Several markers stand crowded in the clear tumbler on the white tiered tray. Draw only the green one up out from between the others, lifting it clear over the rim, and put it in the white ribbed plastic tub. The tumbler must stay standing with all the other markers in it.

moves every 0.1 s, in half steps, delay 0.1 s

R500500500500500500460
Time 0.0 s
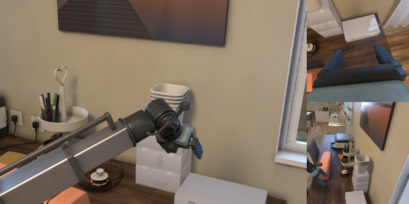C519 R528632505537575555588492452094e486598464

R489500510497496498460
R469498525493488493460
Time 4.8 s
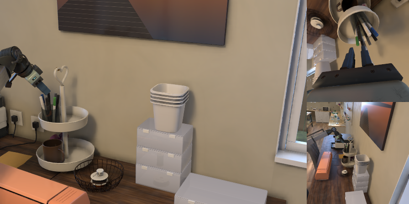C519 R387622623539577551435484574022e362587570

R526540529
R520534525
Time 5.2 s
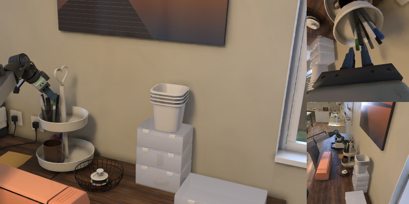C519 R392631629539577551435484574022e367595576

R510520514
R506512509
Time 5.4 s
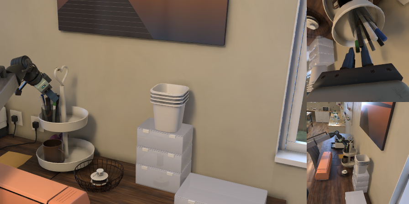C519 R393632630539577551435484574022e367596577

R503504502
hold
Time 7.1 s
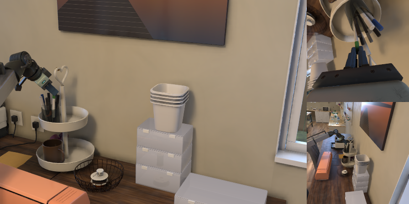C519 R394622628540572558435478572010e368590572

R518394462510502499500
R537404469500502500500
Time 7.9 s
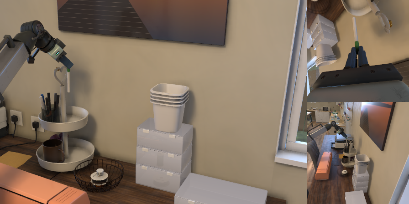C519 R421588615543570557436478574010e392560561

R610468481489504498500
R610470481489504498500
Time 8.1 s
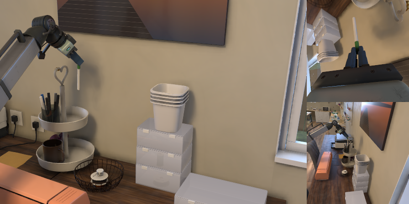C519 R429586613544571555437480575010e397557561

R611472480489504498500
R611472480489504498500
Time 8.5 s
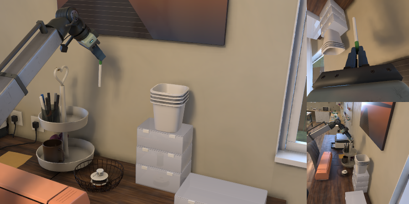C519 R452580609546575548439487578010e417550562

R612476482491504499500
R614476479489504498500
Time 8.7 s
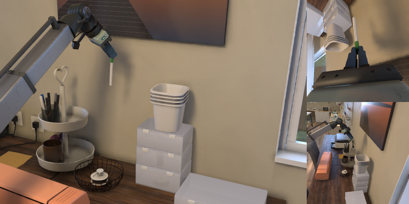C519 R464577607547576545440490579010e427546562

R613478481489504498500
R616478480491504499500
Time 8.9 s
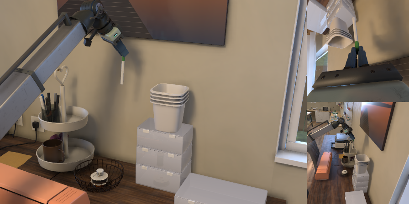C519 R476575605547577542440493580010e438543563

R613480481491504499500
R603482481
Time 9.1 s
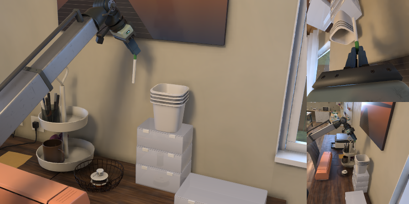C519 R487572603548579539442496581010e448540563

R583486487494502498500
R554490490
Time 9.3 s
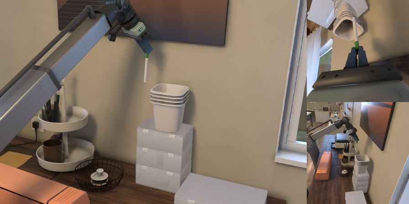C519 R499570601549579536442498582010e459538563

R525496498
hold
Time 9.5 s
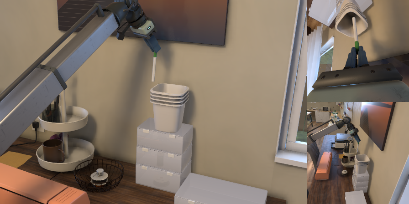C519 R506569600549580534443500582010e465536563

hold
R498500499
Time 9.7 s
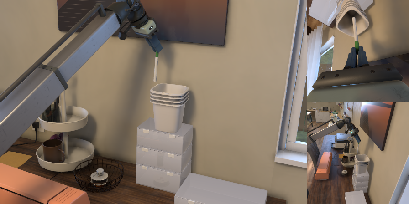C519 R506569600549580534443500582010e465536563

hold
R506502502
R530508513499500502500
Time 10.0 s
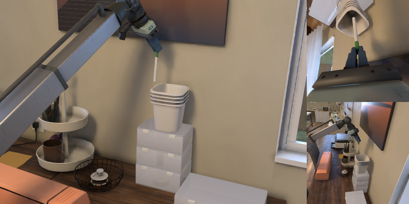C519 R506569600549580535443500582010e465536563

R557520523498500503500
R569542526498500503500
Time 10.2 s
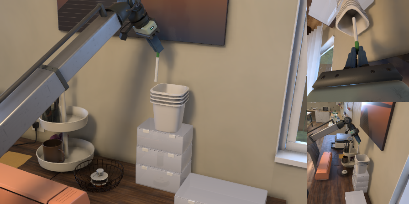C519 R510570602549580534443500582010e471537566

R566564524498500503500
R546586518497500505500
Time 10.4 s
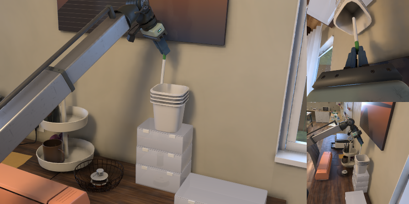C519 R515574604548581533443500582010e475539567

R524598511497500505500
R509604504497500505500
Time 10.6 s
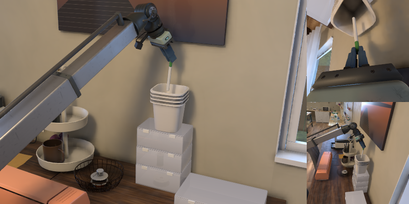C519 R521585606546583532443500582010e481551570

R504606501
R500600500498500503500
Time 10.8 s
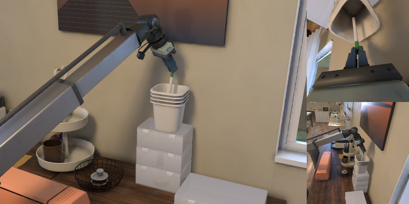C519 R522593607545584532443500582010e482556571

R500598500498500503500
R500582500
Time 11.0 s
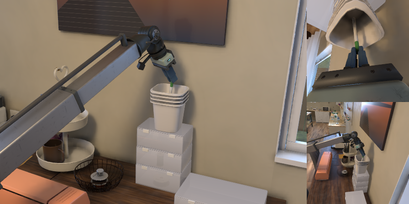C519 R522604607544584531443500582010e482565571

R500562500
R500546500
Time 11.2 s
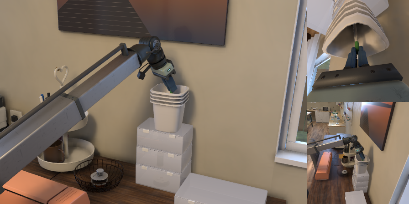C519 R522615607543585531443500582010e483576571

R500532500
R500516500
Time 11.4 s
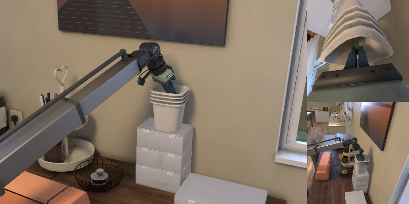C519 R522618607543585531443500582010e483578571

hold
hold
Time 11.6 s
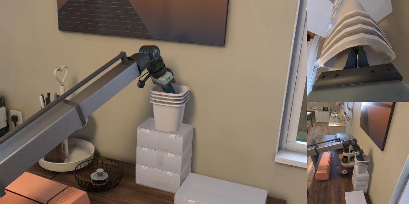C519 R522620607543585531443500582010e483580571

R500500500500500500530
hold
hold
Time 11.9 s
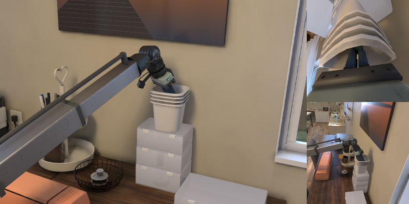C519 R522620607543585531443500582010e483580571

hold
hold
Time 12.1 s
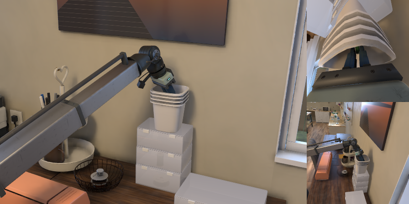C519 R522620607543585531443500582019e483580571

hold
hold
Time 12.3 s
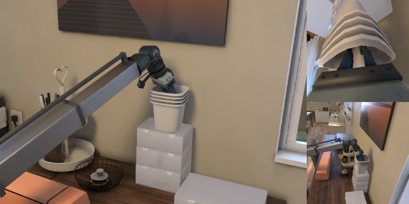C519 R522620607543585531443500582040e483580571

hold
hold
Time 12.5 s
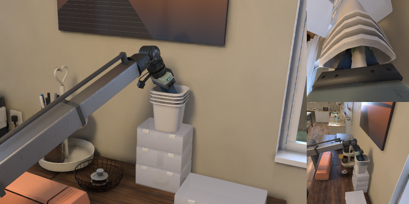C519 R522620607543585531443500582040e483580571

R500484500
R500458500
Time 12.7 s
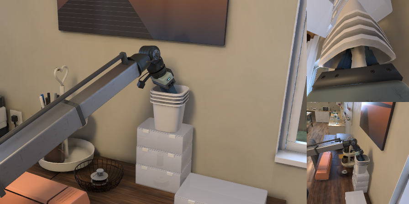C519 R522620607543585531443500582040e483580571

R498430499
R497414498501500498500
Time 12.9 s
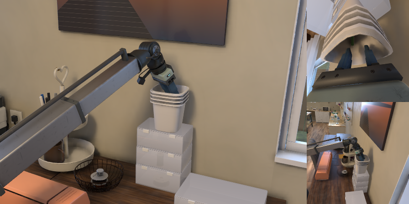C519 R522615607543585531443500582040e483577571

R484406487502500497500
R469412477503500495500
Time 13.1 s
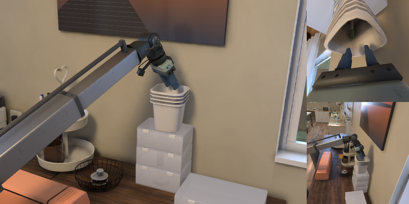C519 R522605606544584531443500582040e482569571

R453422467503500495500
R441434462502500497500
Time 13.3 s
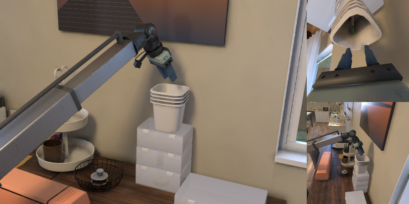C519 R517595603546583532443500582040e476558566

R451456468502500497500
R477482485
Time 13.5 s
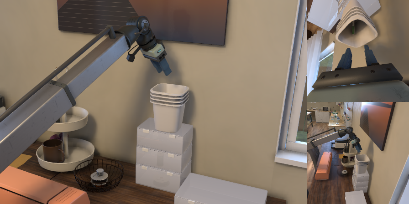C519 R512590599546582533443500582040e473555564

hold
hold
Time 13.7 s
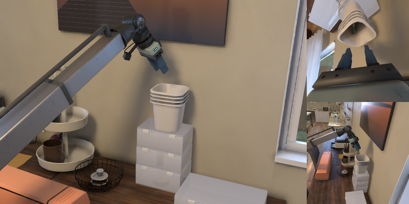C519 R510589598547582533443500582040e469553561

hold
hold
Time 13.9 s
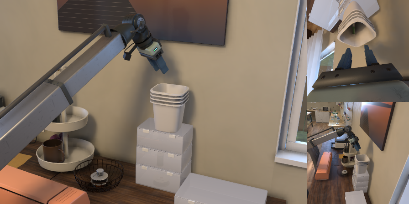C519 R510589598547582533443500582040e470553562

hold
hold
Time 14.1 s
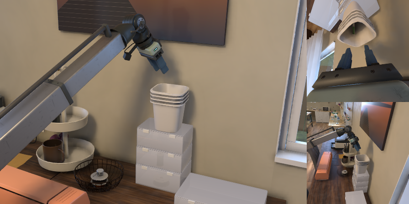C519 R510589598547582533443500582040e470553562

hold
hold
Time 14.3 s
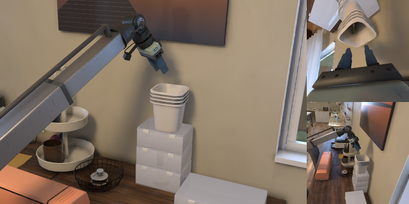C519 R510589598547582533443500582040e470553562

hold
hold
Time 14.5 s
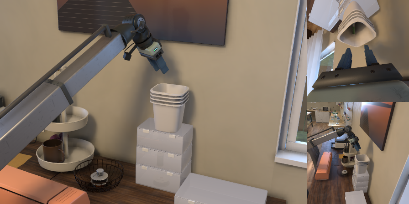C519 R510589598547582533443500582040e470553562

done
